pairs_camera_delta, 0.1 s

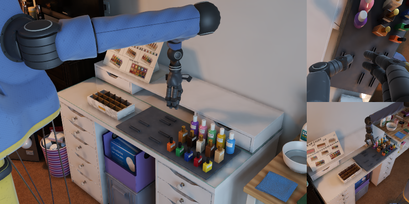R 112 8 1887, 3 91 40, -43 38 -82, 24, tips 0 -24 177, 15 23 178, -15 22 178. Base. Camera 1136, -1 -86 -51

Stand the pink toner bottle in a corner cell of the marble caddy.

position x=+43 y=+9 z=-26 rotation rx=+1.6 ry=+7.7 rz=+4.8 grip=+1 thumb thumb_x=+0 thumb_y=+0 thumb_z=+0 index index_x=+0 index_y=+0 index_z=+0 middle middle_x=+0 middle_y=+0 middle_z=+0 | base forward=+0 left=+0 turn_left=+0.0
